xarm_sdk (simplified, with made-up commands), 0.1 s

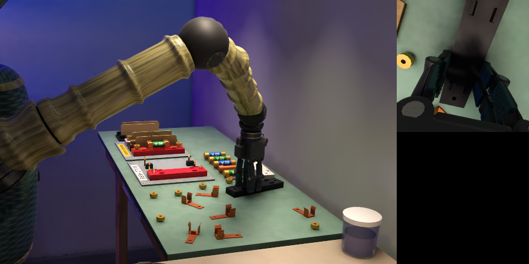R 835 -15 26, 1 -1 -100, 12 -99 1, 46. Base. Camera -19 -1398 621, 42 87 -26, 90 -43 3
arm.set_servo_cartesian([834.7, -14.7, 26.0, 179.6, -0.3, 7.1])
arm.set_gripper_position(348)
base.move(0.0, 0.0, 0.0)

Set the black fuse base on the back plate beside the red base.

arm.set_servo_cartesian([834.5, -15.2, 29.3, 179.6, -0.3, 7.1])
arm.set_gripper_position(304)
base.move(0.1, 0.0, 0.0)
